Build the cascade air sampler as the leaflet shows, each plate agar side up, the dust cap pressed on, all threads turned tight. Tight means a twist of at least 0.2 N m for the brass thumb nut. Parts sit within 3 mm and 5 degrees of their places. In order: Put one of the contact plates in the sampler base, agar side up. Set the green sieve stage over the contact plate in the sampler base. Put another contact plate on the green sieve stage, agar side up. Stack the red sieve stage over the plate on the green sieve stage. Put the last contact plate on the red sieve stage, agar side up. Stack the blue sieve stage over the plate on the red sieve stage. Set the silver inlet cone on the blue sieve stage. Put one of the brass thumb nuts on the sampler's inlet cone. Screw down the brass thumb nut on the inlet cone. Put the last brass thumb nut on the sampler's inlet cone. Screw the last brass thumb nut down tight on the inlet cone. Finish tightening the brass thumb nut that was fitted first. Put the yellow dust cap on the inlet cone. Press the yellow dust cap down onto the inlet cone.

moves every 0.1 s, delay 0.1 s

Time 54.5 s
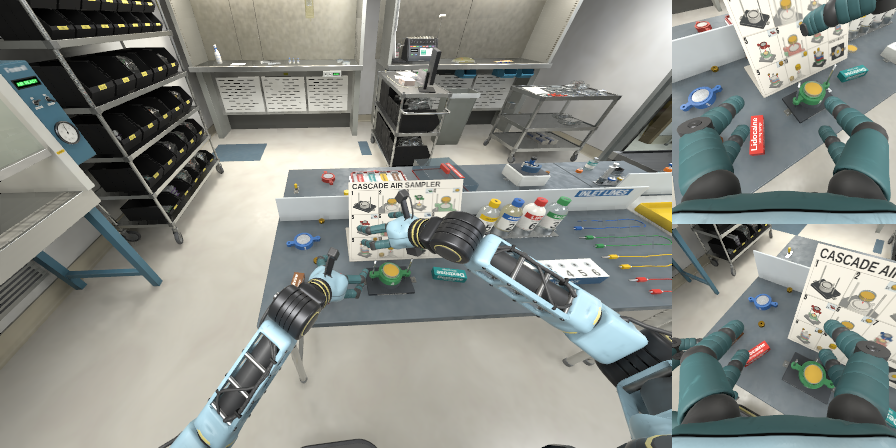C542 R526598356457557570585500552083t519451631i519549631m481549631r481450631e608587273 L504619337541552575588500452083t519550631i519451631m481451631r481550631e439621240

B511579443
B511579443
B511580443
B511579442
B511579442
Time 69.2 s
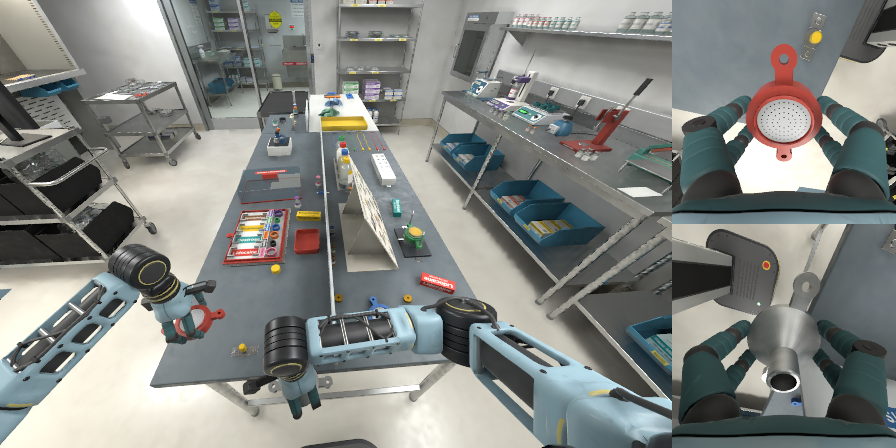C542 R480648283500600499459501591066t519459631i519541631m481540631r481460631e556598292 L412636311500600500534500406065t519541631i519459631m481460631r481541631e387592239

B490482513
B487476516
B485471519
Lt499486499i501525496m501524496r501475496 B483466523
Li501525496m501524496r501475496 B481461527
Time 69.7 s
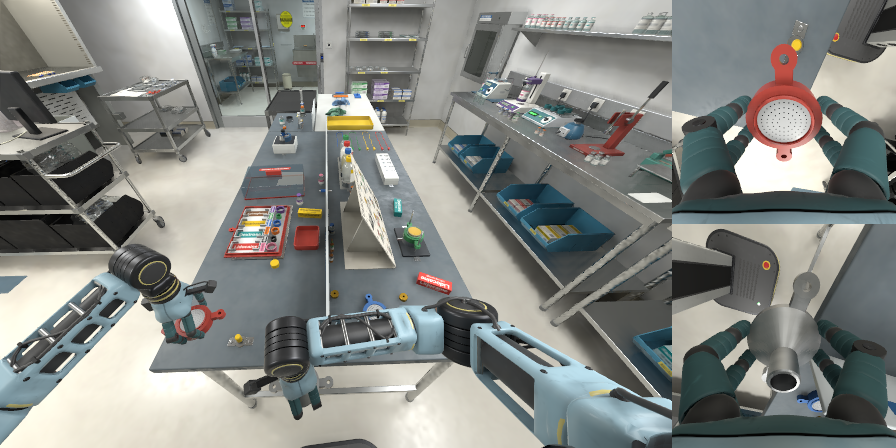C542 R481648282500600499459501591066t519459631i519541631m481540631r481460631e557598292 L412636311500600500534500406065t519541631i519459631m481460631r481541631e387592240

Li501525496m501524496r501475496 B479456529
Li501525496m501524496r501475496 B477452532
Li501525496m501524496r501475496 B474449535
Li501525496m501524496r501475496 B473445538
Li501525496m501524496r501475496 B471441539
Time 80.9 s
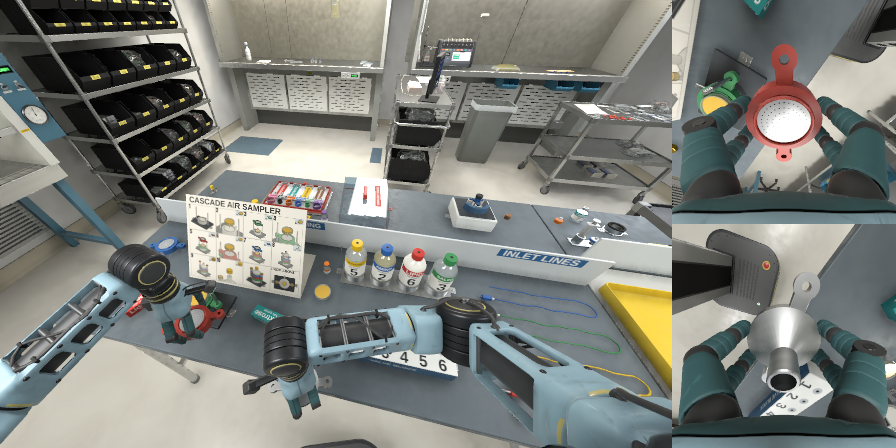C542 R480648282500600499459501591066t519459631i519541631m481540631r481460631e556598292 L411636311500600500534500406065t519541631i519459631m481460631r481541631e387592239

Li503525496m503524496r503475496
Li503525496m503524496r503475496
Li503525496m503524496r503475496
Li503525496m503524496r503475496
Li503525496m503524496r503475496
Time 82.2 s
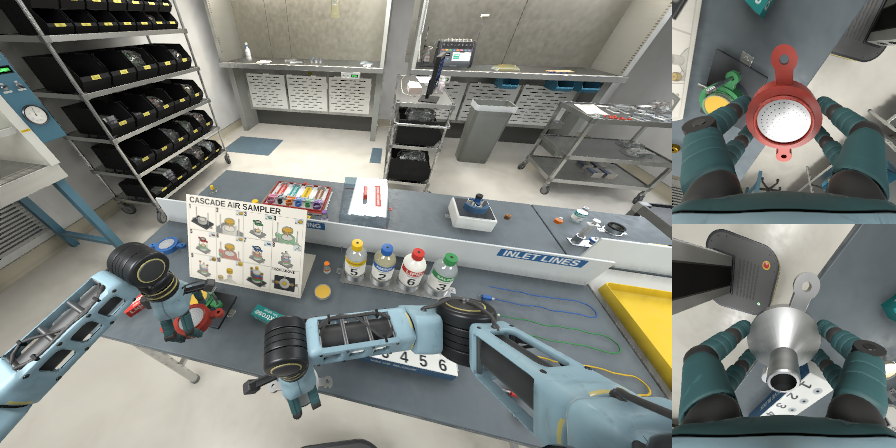C542 R480648283500600499459501591066t519459631i519541631m481540631r481460631e556598292 L410635312500600500532500405065t519541631i519459631m481460631r481541631e386591241

L459474541500522501500i503525496m503524496r503475496
L451483549501525501500i503525496m503524496r503475496
L450497550501525501500i503525496m503524496r503475496
L453509547501524501500i503525496m503524496r503475496
L461516537501520501500i503525496m503524496r503475496
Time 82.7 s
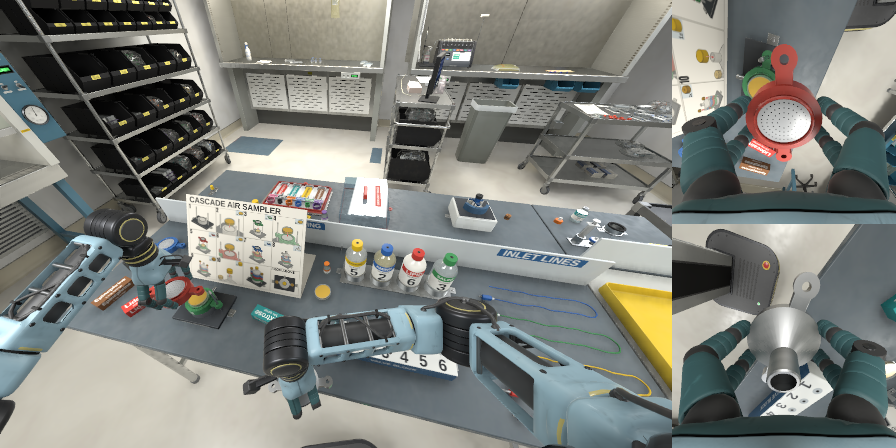C542 R480648283500600499459500591066t519459631i519541631m481540631r481460631e556598292 L394628329501600500502500400065t519541631i519459631m481460631r481541631e388586253

L471516528501516502500i503525496m503524496r503475496
L482512517501511502500i503525496m503524496r503475496
Li503525496m503524496r503475496
L498502502501502501500i503525496m503524496r503475496
Li503525496m503524496r503475496
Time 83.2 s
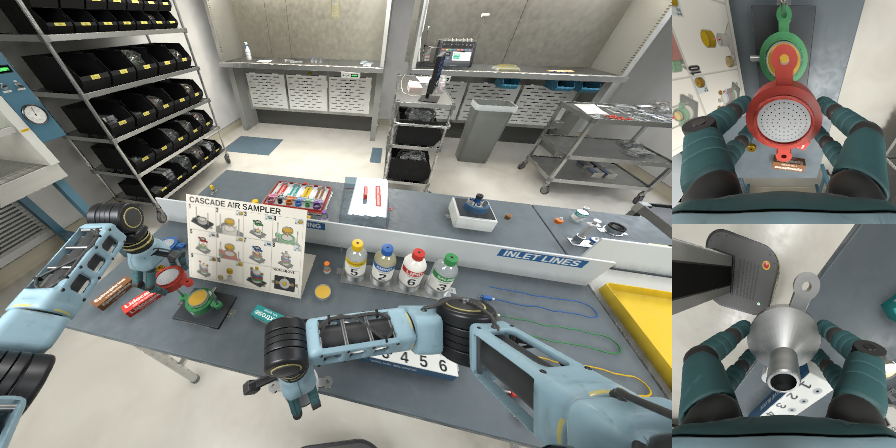C542 R480648282500600499459501591066t519459631i519541631m481540631r481460631e556598291 L382633340500600500480500402065t519541631i519459631m481460631r481541631e393583264

Li503525496m503524496r503475496
Li503525496m503524496r503475496
Li503525496m503524496r503475496
Li503525496m503524496r503475496
Li503525496m503524496r503475496
Li503525496m503524496r503475496
Li503525496m503524496r503475496
Li503525496m503524496r503475496
L504498498i503525496m503524496r503475496
L513500496i503525496m503524496r503475496
L525501493i503525496m503524496r503475496
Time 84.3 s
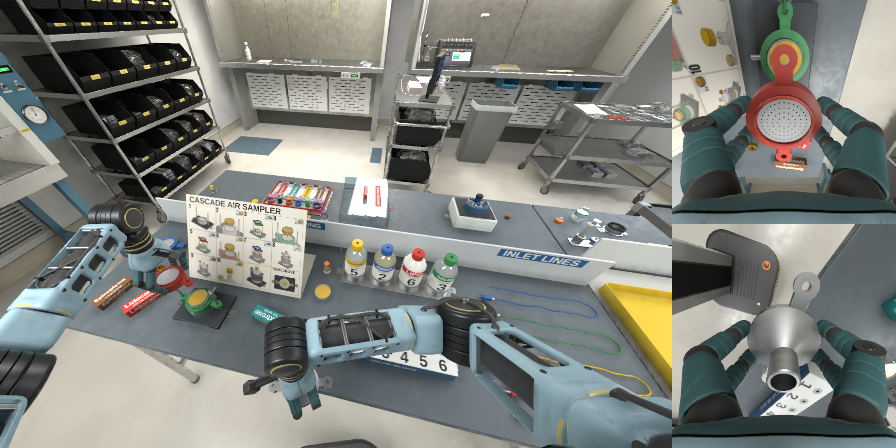C542 R480648282500600499459501591066t519459631i519541631m481540631r481460631e556598292 L382634340500600501480501402065t519541631i519459631m481460631r481541631e393583264

L534503491i503525496m503524496r503475496
L536504491i503525496m503524496r503475496
L527507493i503525496m503524496r503475496
L516510496i503525496m503524496r503475496
L507511498i503525496m503524496r503475496
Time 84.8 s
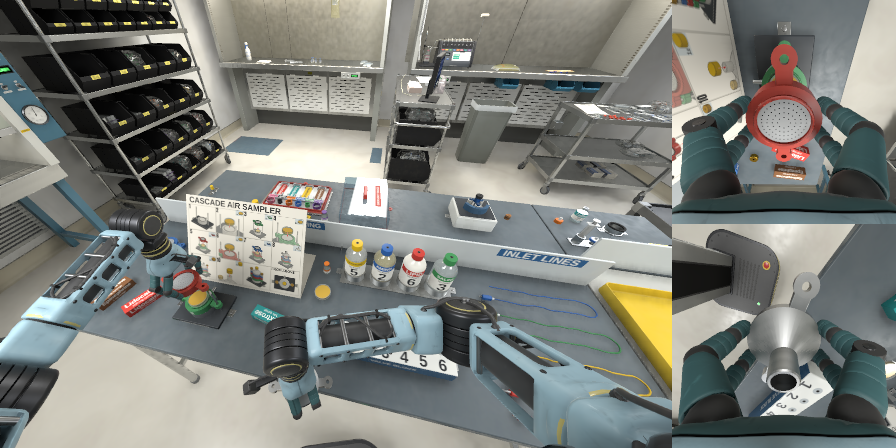C542 R480648282500600499459501591066t519459631i519541631m481540631r481460631e556598292 L393636338499600501480501402065t519541631i519459631m481460631r481541631e393587261

L502511499i503525496m503524496r503475496
L501512499i503525496m503524496r503475496
L501516498i503525496m503524496r503475496
L502524498i503525496m503524496r503475496
L501531498i503525496m503524496r503475496
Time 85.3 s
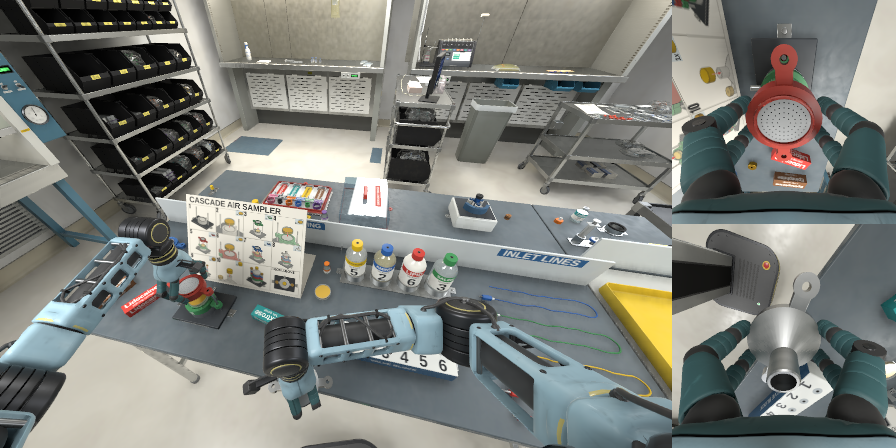C542 R480648282500600499459501591066t519459631i519541631m481540631r481460631e556598292 L394642338500600501480500402065t519541631i519459631m481460631r481541631e394589261

L501530499i503525496m503524496r503475496
L501525499i503525496m503524496r503475496
L501516499i503525496m503524496r503475496
L501511499t499490500i502518498m502517498r502482498
Lt500497500i501505500m501505500r501495500
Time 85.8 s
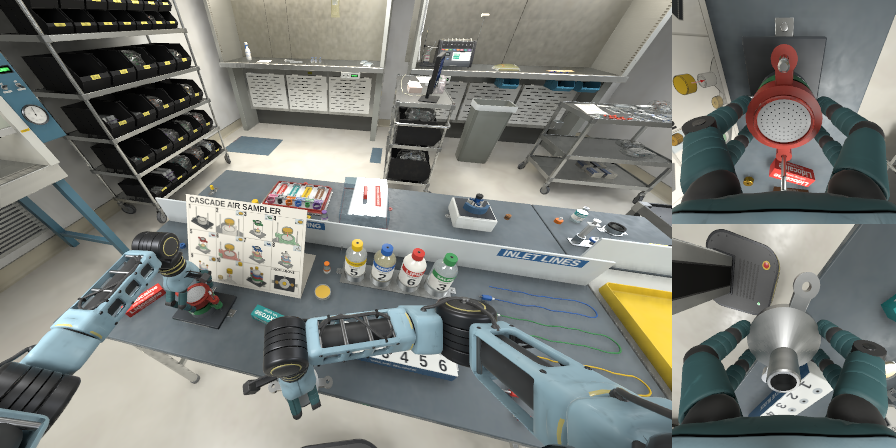C542 R480648282500600499459501591066t519459631i519541631m481540631r481460631e556598292 L394653338500600500480500402065t519541631i519459631m481460631r481541631e396592261

Ri501476496m501476496r501524495 Lt500501500i500499500m500499500r500501500
Lt500503500i500496500m500497500r500503500
Lt500505500i500495500m500495500r500505500
Rt499514500i501476497m501476496r501524496 Lt500508500i500492500m500492500r500508500
Li500494500
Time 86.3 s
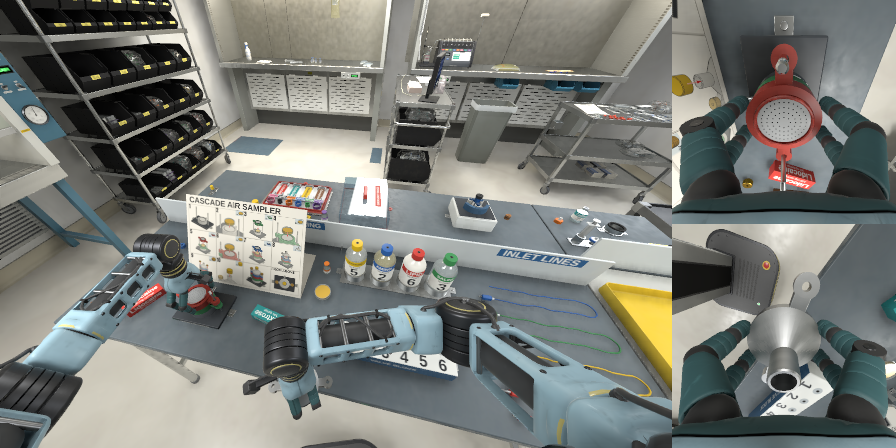C542 R480648282500600499459501591066t519459631i519541631m481540631r481460631e556598292 L394654338500600501480501402074t519545631i519455631m481456631r481545631e397592261

Ri501477497m501477496r501523496 Lt500503500i500497500m500496500r500504500
Rt499515499i501474496m501474496r501526495 Lm500499500r500501500
Rt499518498i501471495m501471494r501529494
Ri501470495m501470494r501530494
Ri501470495m501470494r501530494
Ri501470495m501470494r501530494
Ri501471495m501471494r501529494
hold
R508497502 L501491499
R518494506 L501479499t500498500
R533490513 L503462499501499500500t500494500i500504500m500504500r500496500
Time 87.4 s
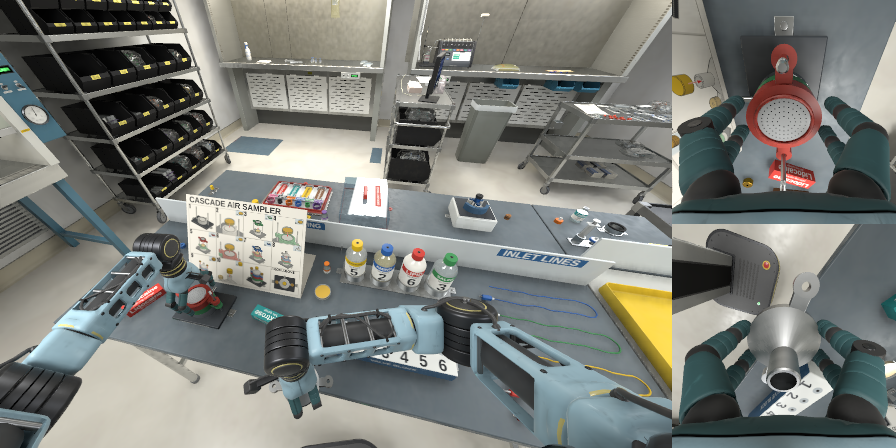C542 R481647283500600499459501591065t519459631i519541631m481540631r481460631e557598292 L394653338500600501480501402083t519550631i519451631m481451631r481550631e397592261

R547487518 L507447499502498500500
R559484524 L523444500505491499500t500494500i500504500m500504500r500496500
R567482527 L544451502510483497500i500504500m500504500r500495500
R571480529 L565465503515475495500t500498500i500501500m500501500r500499500
R573480530 L577475505518470492500t500492500i500511500m500511500r500489500e510518493
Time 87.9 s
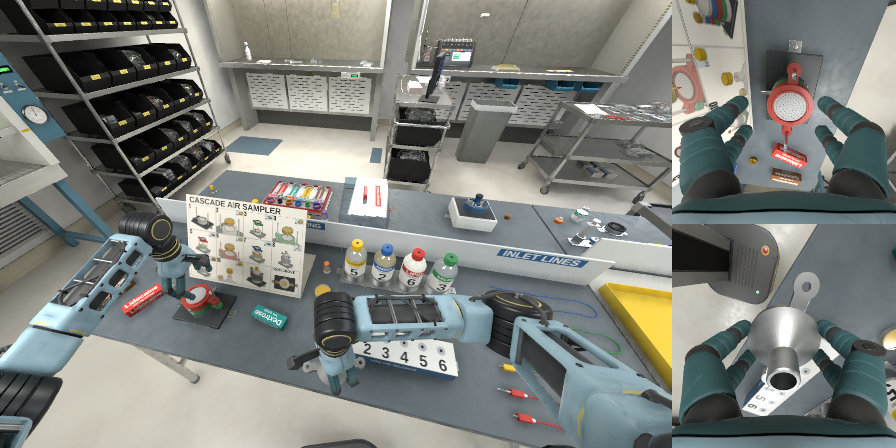C542 R502642292499600500459500591065t519459631i519541631m481540631r481460631e576594292 L402634339500600508492508401071t519542631i519455631m481455631r481545631e393589259

R569480529 L583483506519468490500t500499500i500501500m500501500r500499500
R564482526t500517498i501472495m501472494r501528494 L585488506519468487500t500494500i500510500m500510500r500490500
R553485522 L586493506519469485500t500504500i500498500m500498500r500502500
R541488517e531477486 L585496506519470484500
R527492511 L584498506519470482500
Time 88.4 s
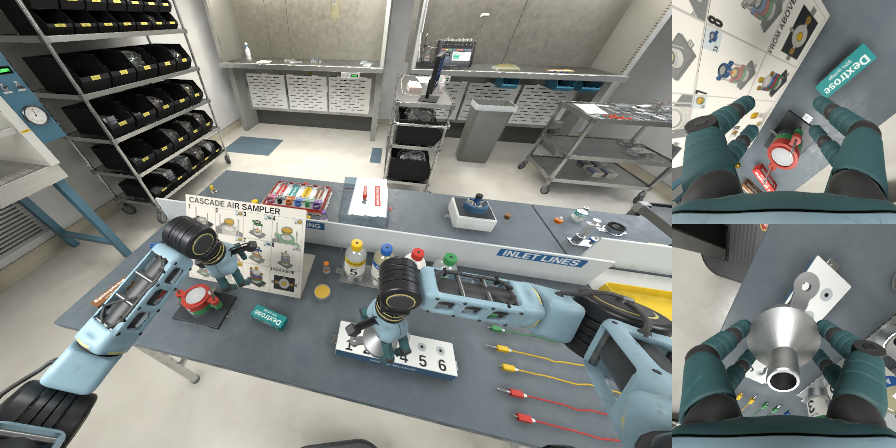C542 R527635303499600500459500591065t519459631i519541631m481540631r481460631e600583286 L435628343504593535537531413062t519539631i519461631m481461632r481539631e400599257

Ri501473496m501473495r501528495 L584500506519471481500
L584501506519472479500
Rt499516499i501473496m501473495r501527495 L584503506519473477500
Ri501473495m501473495r501527495 L579514506520472473500
Ri501473495m501474495r501527494 L571530505521471469500e553526468
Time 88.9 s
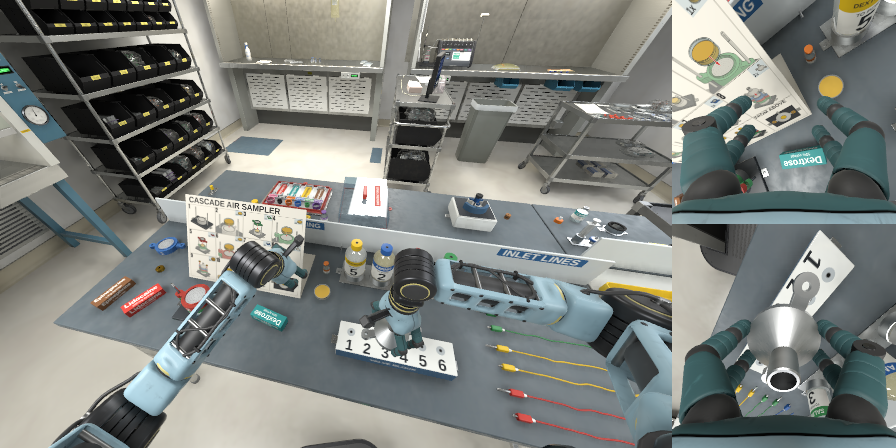C542 R532633306500600500459500591065t519459631i519541631m481540631r481460631e605579283 L469628347508579561577534446068t519542631i519458631m481458631r481542631e420611257

Rt499517498i501472495m501473495r501528494 L554547502521473468500e543522458
Ri501471495m501472495r501529494 L534558500519478470500
L517557497515484475500
Ri501471495m501472495r501528494 L506550496511490481500
Ri501472495m501472495r501528495 L501535496507494488500
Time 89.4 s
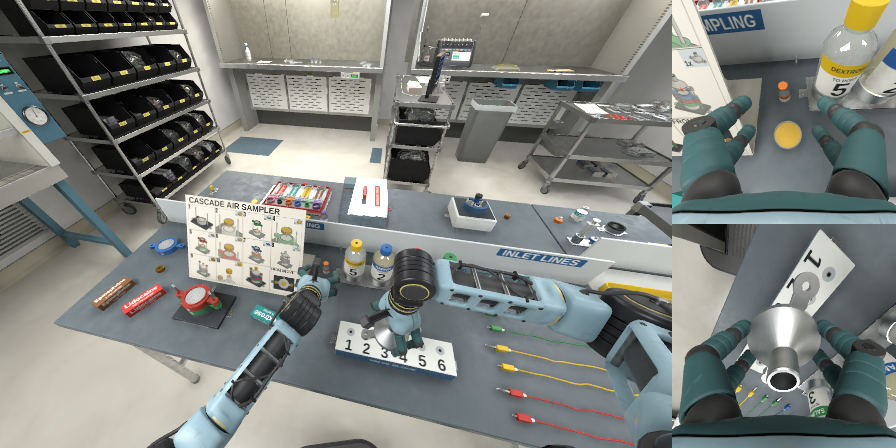C542 R532633306500600500459500591065t519459631i519541631m481540631r481460631e605579284 L487647350511556582598507482068t519542631i519458631m481458631r481542631e437620243

L499520497
Ri501472495m501473495r501527495
hold
hold
Rt499516498i501473495m501473495r501527495
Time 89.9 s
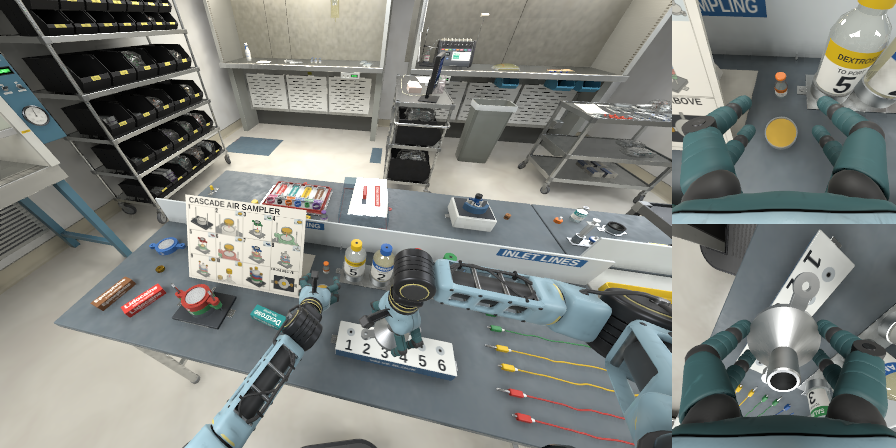C542 R532633306500600500459500591065t519459631i519541631m481540631r481460631e605579284 L487653350512551585599500486068t519542631i519458631m481458631r481542631e441621237

hold
Ri501473495m501473495r501527495
hold
Ri501473495m501474495r501527495
Ri501473495m501474495r501526495
Ri501474496m501474496r501526496
Ri501474496m501474496r501526496
Ri501474496m501474496r501526496
R498498499t499515499i501474496m501474496r501526496
Ri501474496m501474495r501526495 L498500498
R498498498i501474496m501474495r501527495
Rt499516499i501473496m501473495r501527495
Ri501472496m501473495r501528495
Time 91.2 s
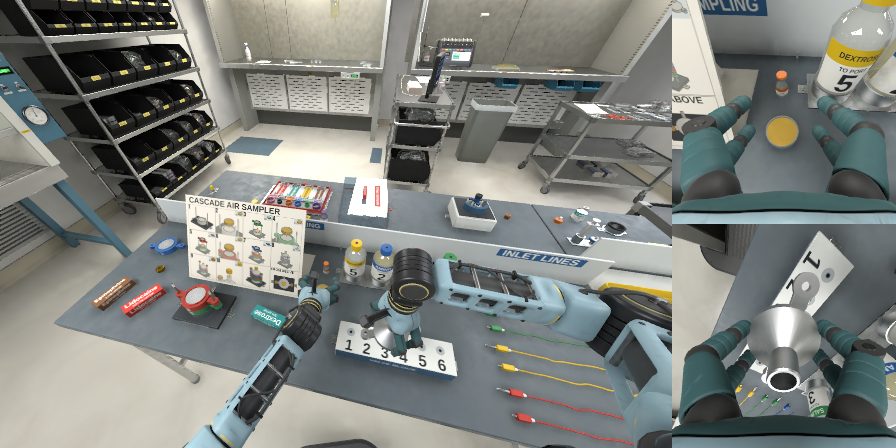C542 R531633306500600500459500591065t519459631i519541631m481540631r481460631e605579284 L487654349512551585599500486068t519542631i519458631m481458631r481542631e441621237

R499499499t499517498i501472495m501472495r501528494 L499499499
Ri501472495m501472495r501529494
Ri501471494m501472494r501529494 L499500500
Ri501472495m501472495r501528495 L499507502
Ri501472495m501472495r501528495 L499517506
Ri501473495m501473495r501527495 L499525509e505499510
L499529510t500495500i500504500m500504500r500496500e507498513
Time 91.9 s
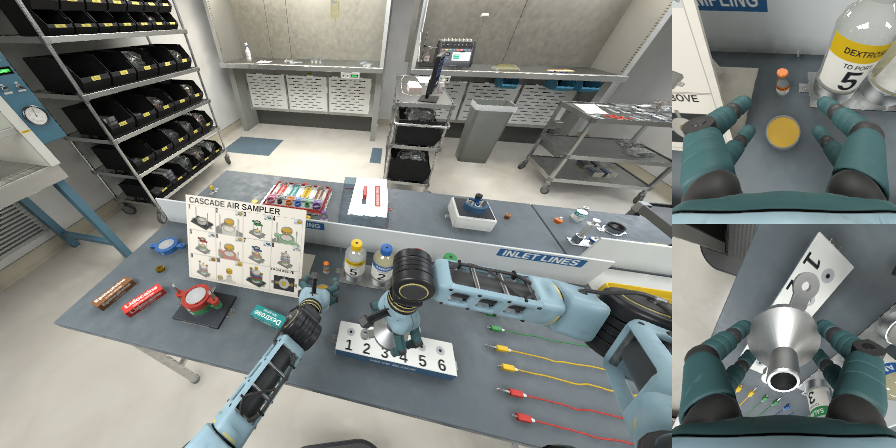C542 R531633306500600500459500591065t519459631i519541631m481540631r481460631e604579284 L487657351511551585599500486068t519542631i519458631m481458631r481542631e441621238

L499525510i500510500m500510500r500490500
L500519507500500499500t500495500i500504500r500495500
L500511504t500495500i500505499m500505499r500495499
Lt500495500i500504499m500503499r500496499
Lt500498500i500505499m500504499r500495499
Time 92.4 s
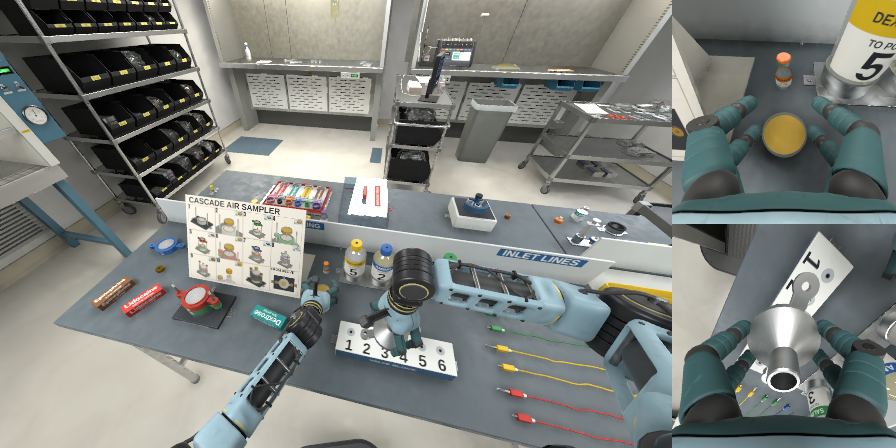C542 R531633306500600500459500591065t519459631i519541631m481540631r481460631e604579284 L487665354512551585599500486055t519536631i519465631m481466631r481535631e444620242

Lt500491499i500515498m500517497r500484498
Lt500484496i500526493m500528492r500473493
Li500524493m500528492r500472492
Lt500505501i500491502m500500501r500499500
hold
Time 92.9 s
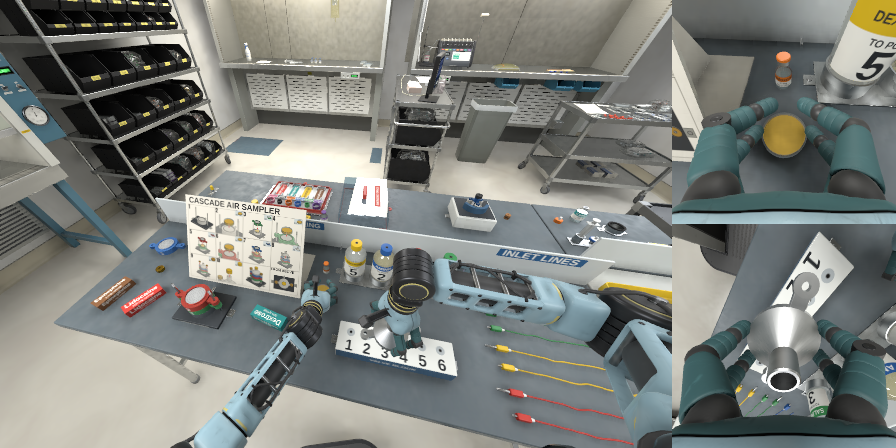C542 R531633306500600500459500591065t519459631i519541631m481540631r481460631e604579284 L487665354512551585599500486015t519520628i519489626m481468631r481533631e444620242

Li500480505
L499500499
L499495499r500497500
L499484498m500503499
L498471490r500496500
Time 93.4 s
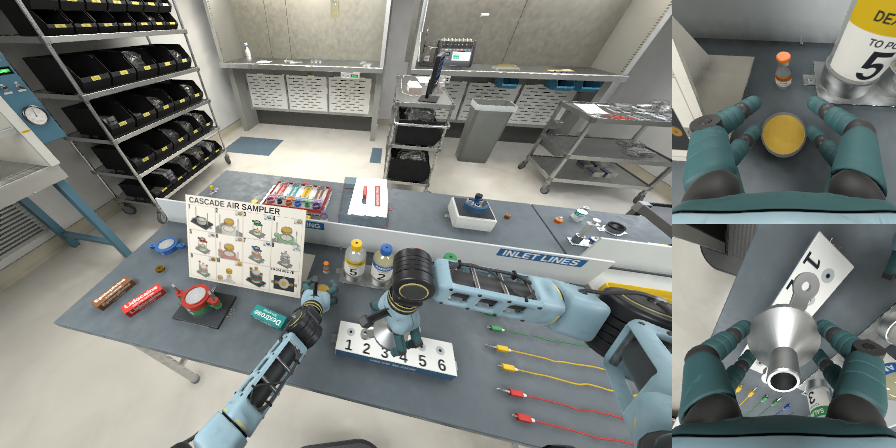C542 R531633306500600500459500591065t519459631i519541631m481540631r481460631e604579284 L487665354512551585599500486047t519532631i519468631m481466632r481534631e444620242

L498461476500499498500e485504479
L496455459500497497500m500504499e483505465
L496453446500496496500r500496500e484504454
L490452439500496495500
L481454439500496494500r500495500
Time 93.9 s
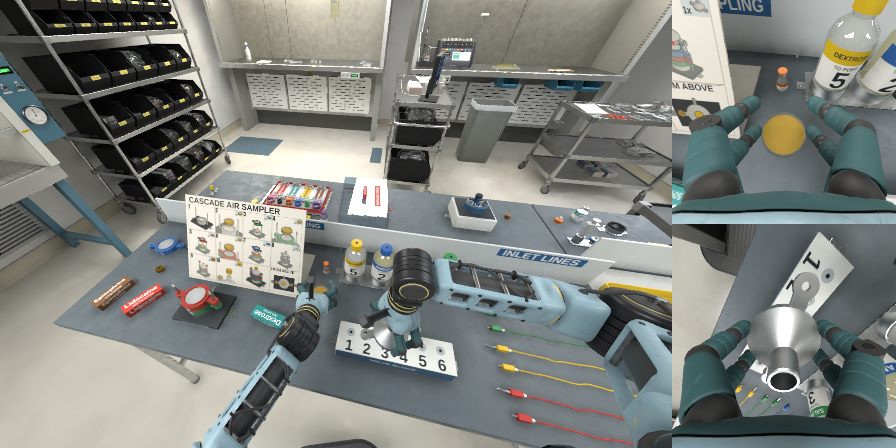C542 R531633306500600500459500591065t519459631i519541631m481540631r481460631e605579284 L486649341511551585599496489048t519532631i519468631m481467631r481534631e439622232

L466460447500495494500m500504499
L448470462500495494500m500505500e460489459
L436480477500495495500r500495499e452485471
L432489491500496495500r500494499e450483482
L439495498500496496500m500506499e457483489
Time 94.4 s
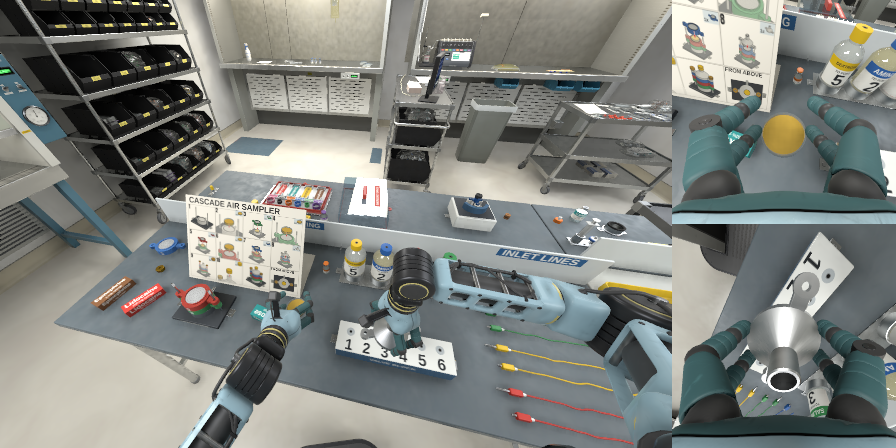C542 R531633306500600500459500591065t519459631i519541631m481540631r481460631e604579284 L469635324511551585599488495048t519532631i519468631m481466631r481533631e426619213

L451498501500497497500m500506499
L467498501
L482499500m500507499r500494499
L492499500500499500500
hold
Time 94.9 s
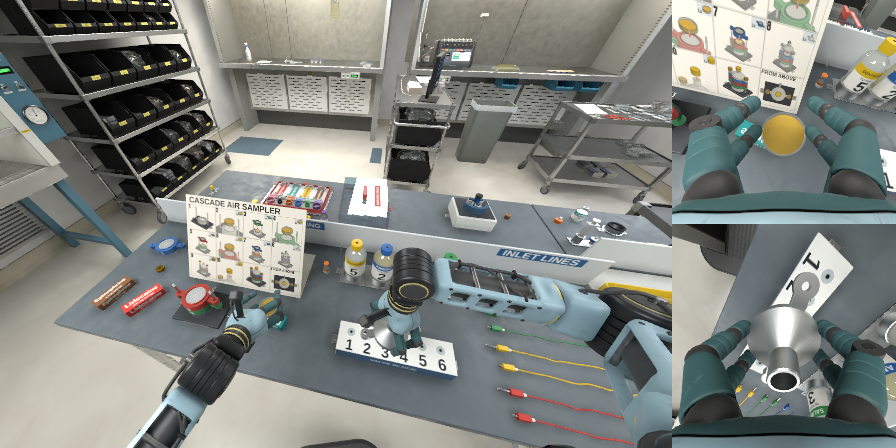C542 R531633306500600500459500591065t519459631i519541631m481540631r481460631e605579284 L453635324510551586599485498048t519532631i519468631m481467631r481533631e413613209

Lr500493499
Lm500507499
hold
Lm500508499 B500506500
B500516500
Lr500492499 B500529500
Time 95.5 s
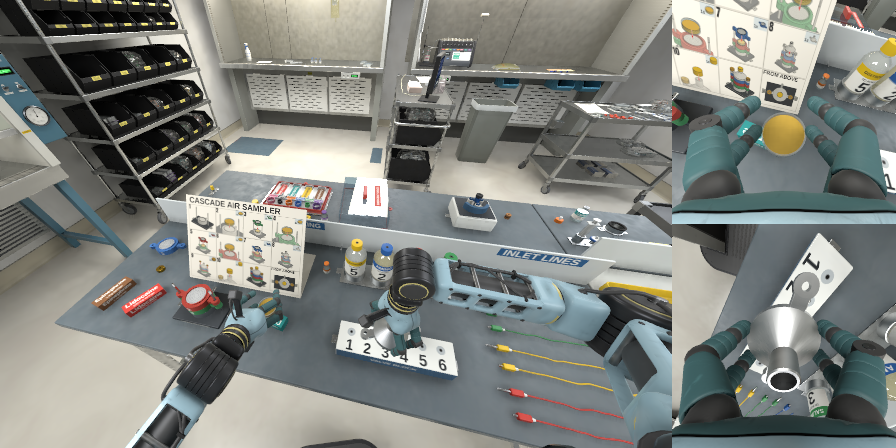C542 R531633306499600500459500591065t519459631i519541631m481540631r481460631e604579284 L452634324509551586599485498048t519532631i519468631m481467631r481533631e412613209

Lm500508499 B500541500
B500552501
Lm500509499 B500559501
B500562500
Lr500491498 B500563500
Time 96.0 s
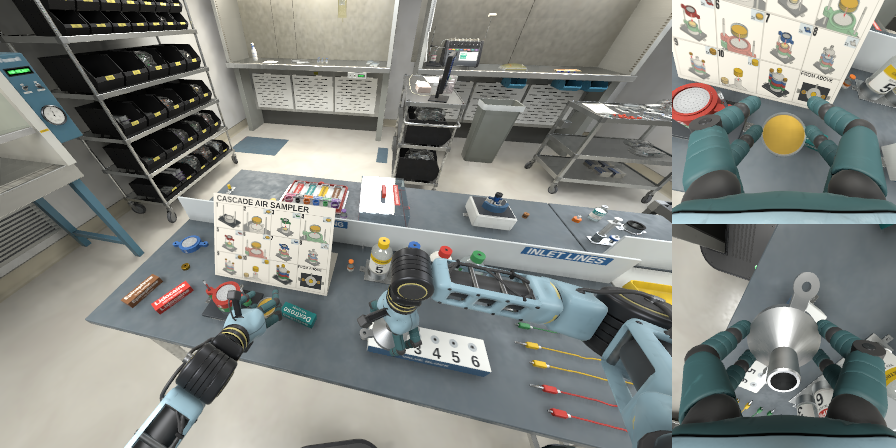C542 R531633306500600500459500591065t519459631i519541631m481540631r481460631e607579285 L452635324510551586599484498048t519532631i519468631m481467631r481533631e415613209

B500561500
B500557501
Lm500509499 B500550500
B500541500
Lm500510499 B500529500
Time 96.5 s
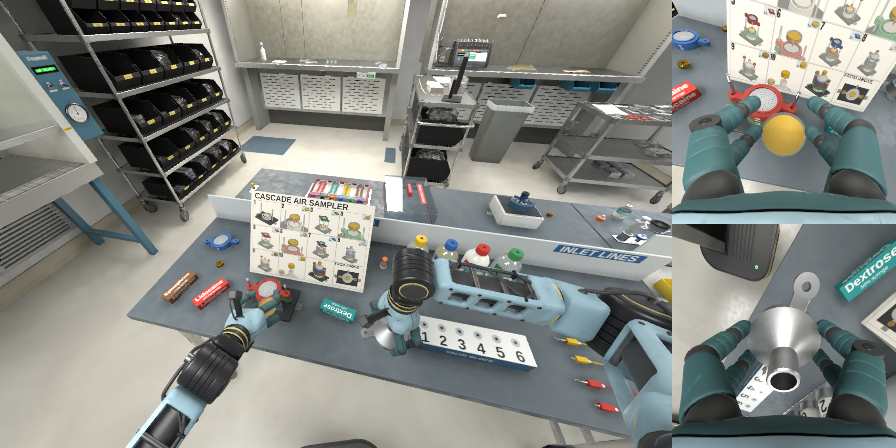C542 R532633306500600500459500591065t519459631i519541631m481540631r481460631e608579285 L453635324510551586599484498048t519532631i519468631m481467631r481533631e416613210

Lr500491499 B500515501
L505499499
hold
Lr500490499
hold
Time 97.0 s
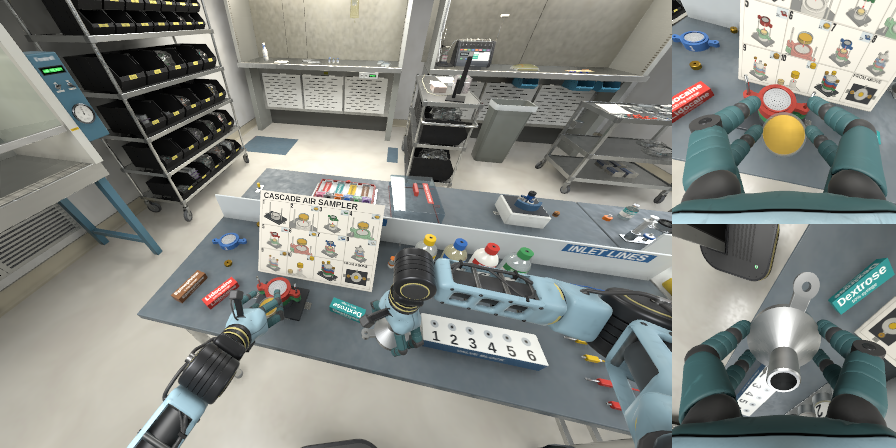C542 R532633306500600500459500591065t519459631i519541631m481540631r481460631e604579284 L453635324510551586599485498048t519532631i519468631m481467631r481533631e412613209

hold
Lm500510498
Lr500489498
hold
L501499499500500505500
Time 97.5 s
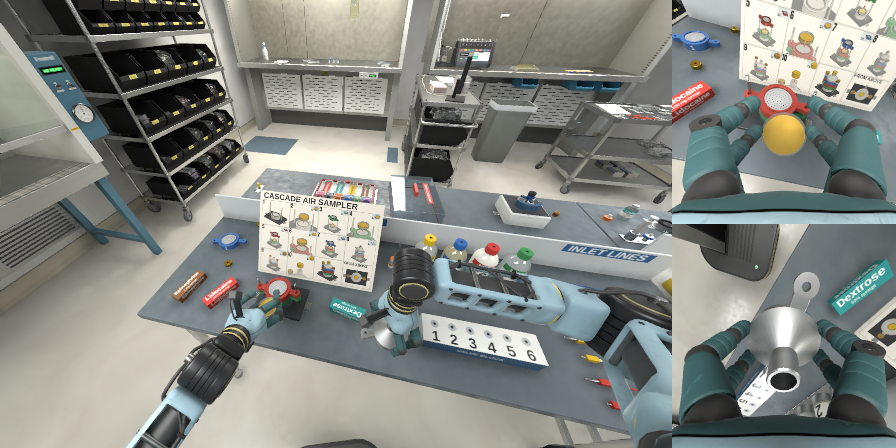C542 R532633306500600500459500591065t519459631i519541631m481540631r481460631e605579284 L453635324510551586599484498048t519532631i519468631m481468631r481533631e413613209

L499499499501500509500
L498499498501500512500m500511498r500489498
L498499498501500512500
L499499498500500509500
Lr500488498
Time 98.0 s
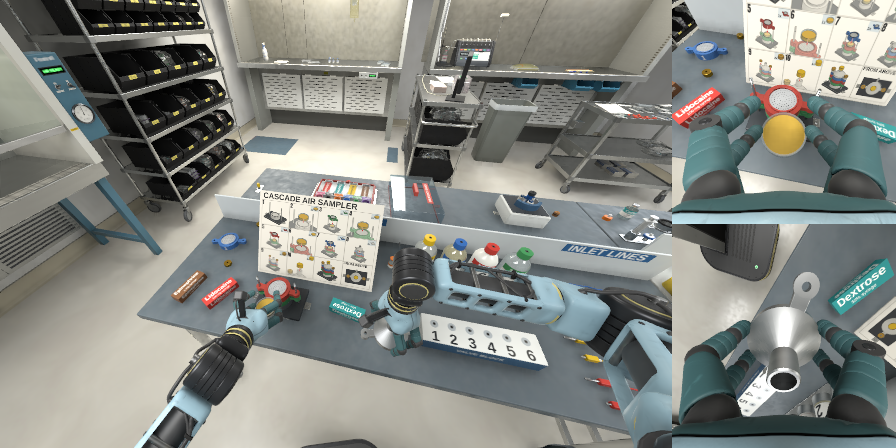C542 R531633306500600500459500591065t519459631i519541631m481540631r481460631e605579284 L452635324503551586600497498048t519532631i519468631m481467631r481533631e414614210

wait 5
L500500499
Lm500512498r500487498
L501501499
hold
hold
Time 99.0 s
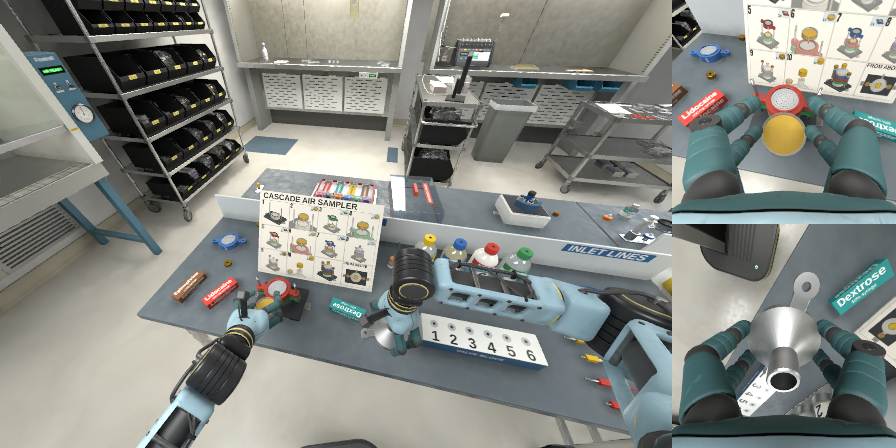C542 R531633306500600500459500591065t519459631i519541631m481540631r481460631e605579284 L452635324502551586600500498048t519532631i519468631m481467631r481533631e415614210

hold
L501501510
L501502521
L502504534e507509535
L502508541e508509540
L502513543r500486498e510508541
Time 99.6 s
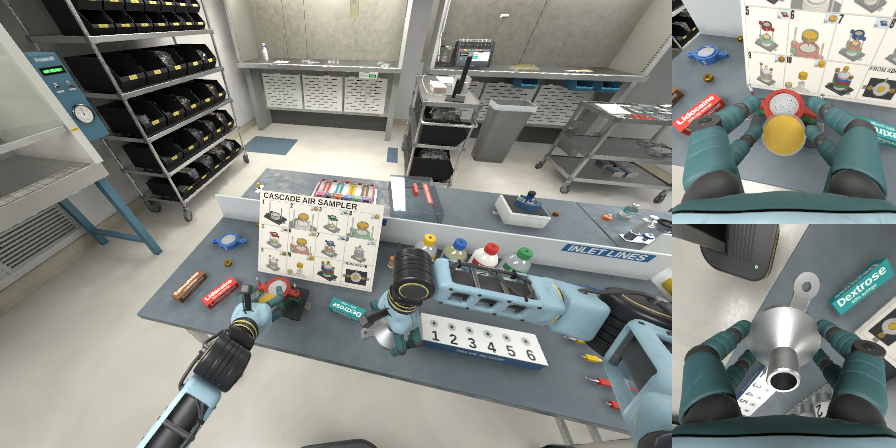C542 R531633306500600500459500591065t519459631i519541631m481540631r481460631e605579284 L453636330502551586600500498048t519532631i519468631m481467631r481533631e416616215

L502518540500500500500e511506536
L502520531m500513498
L501519521r500486497
L500515511
L500511504t500506500i500494500m500507499r500492498
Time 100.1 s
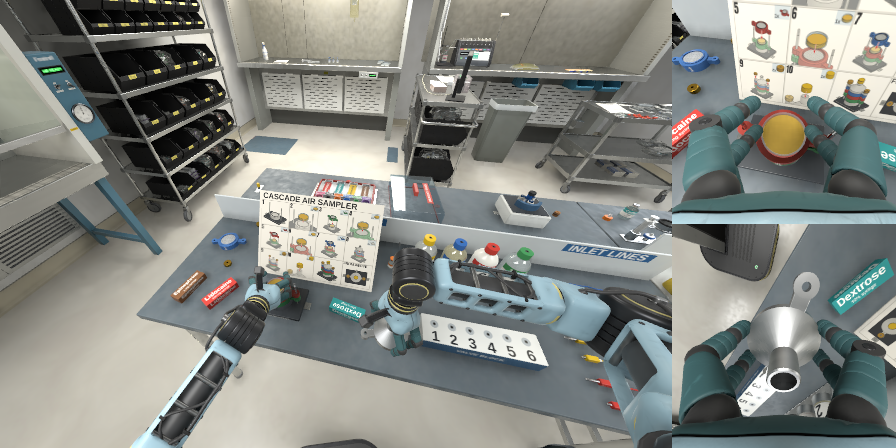C542 R531633306500600500459500591065t519459631i519541631m481540631r481460631e605579284 L453643345501552586600500498048t519532631i519468631m481467631r481532631e420619228

L500507500t500508500i500492500m500504499r500495499
Li500493500m500503499r500497499
Lm500502499r500498499
Lm500502499r500499499
Lm500501500r500500499
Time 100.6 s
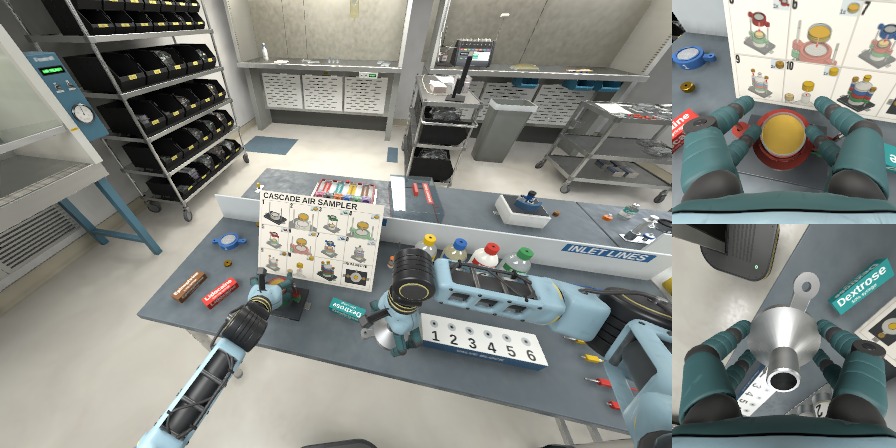C542 R531633306500600500459500591065t519459631i519541631m481540631r481460631e605579284 L453646346502551586600500498063t519539631i519461631m481466631r481533630e421619229

Lm500499500r500501500
Lr500502500
Lm500498500r500503501
Lm500497500r500504501
Lm500496500r500504501
Lr500503500
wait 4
L499498499
hold
hold
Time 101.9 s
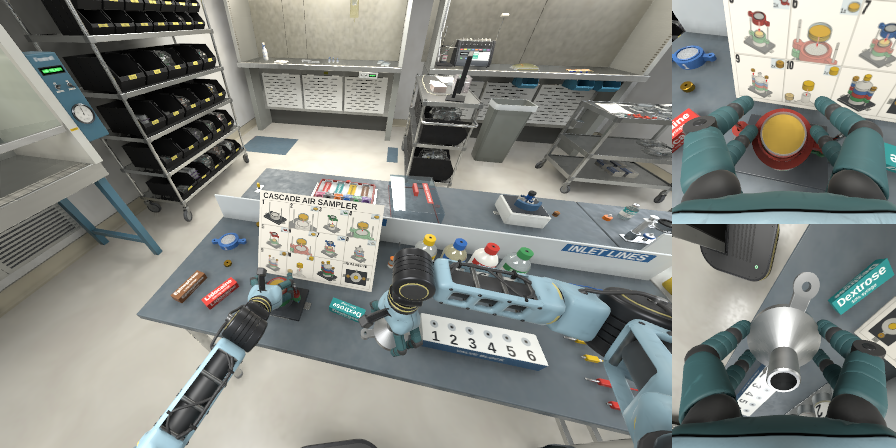C542 R531633306500600500459500591065t519459631i519541631m481540631r481460631e605579284 L453646346502552586600500498063t519539631i519461631m481461631r481539631e421619229

hold
L500493489
L499487478t500506500i500494500m500494500r500506500
L494481466497502503500t500510500i500490500m500489500r500510500e480493479
L486479461493505508500r500510500
L473486467484512517500
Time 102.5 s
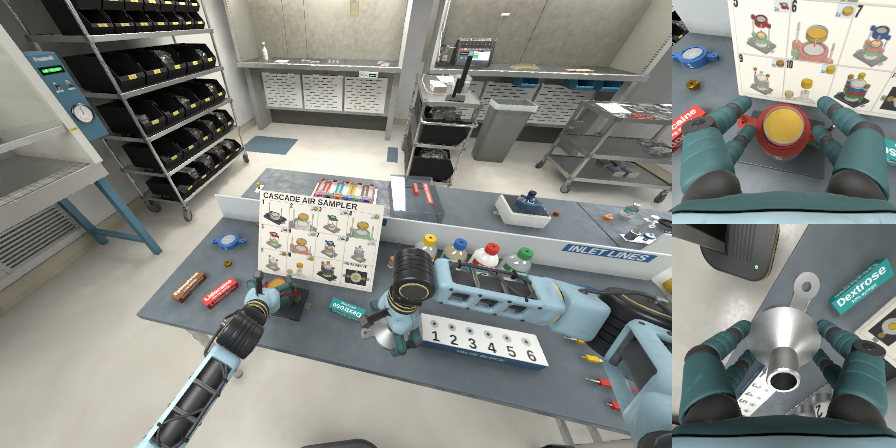C542 R531633306500600500459500591065t519459631i519541631m481540631r481460631e605579284 L453642341502552585600500498072t519544631i519457631m481457631r481543631e419618225

L462495478476519524500m500497500
L453503488470525528500
L449506493468529528500i500499500
L448507494467532526500
L448506493467534523500
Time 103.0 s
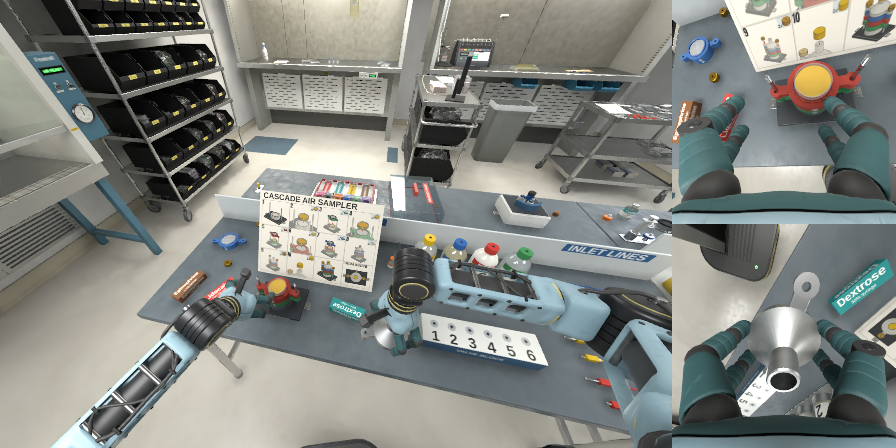C542 R532633306500600500459500591065t519459631i519541631m481540631r481460631e605579284 L439641331502576565592525469082t519549631i519451631m481450631r481549631e399607231

L448505492467535519500
L449505493467536515500
L452505494469535511500
L457505495472532508500
L467503496478526505500
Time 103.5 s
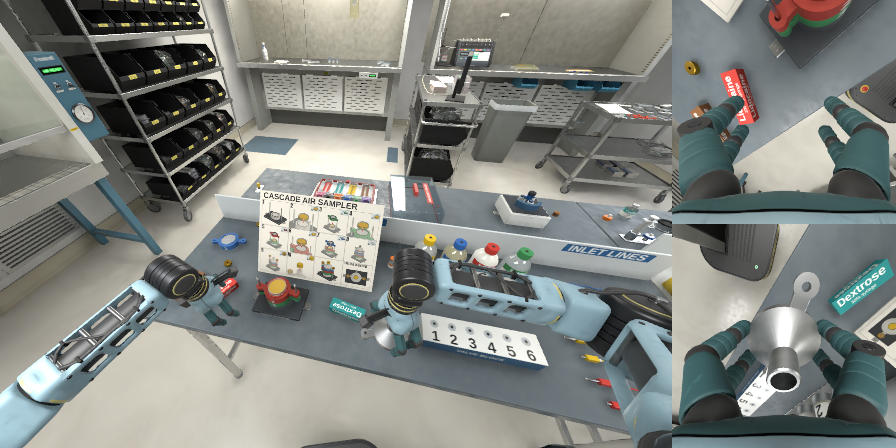C542 R532633306500600500459500591065t519459631i519541631m481540631r481460631e605579284 L418645328501597523556519419083t519549631i519451631m481450631r481550631e389594244

L476502496483520502500
L486501497490512501500
hold
hold
hold
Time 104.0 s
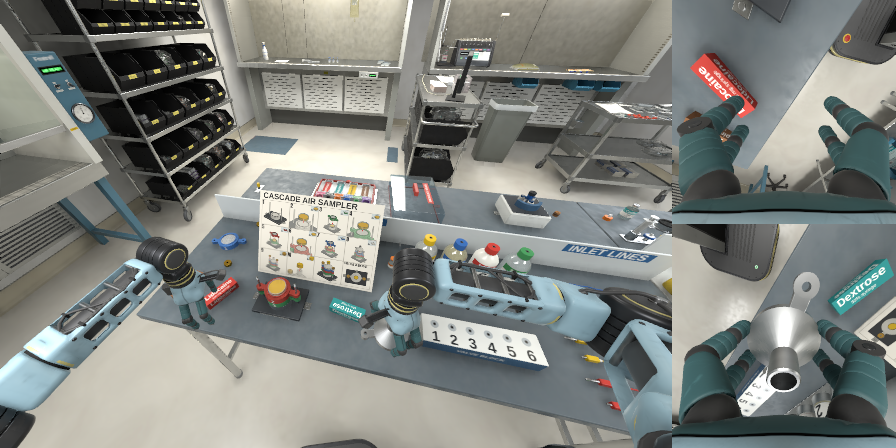C542 R532633306500600500459500591065t519459631i519541631m481540631r481460631e605579284 L409646326501600500531500405083t519549631i519451631m481450631r481550631e389591251

hold
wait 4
B502501499
B507507495
B515515489
L499501501 B523523482
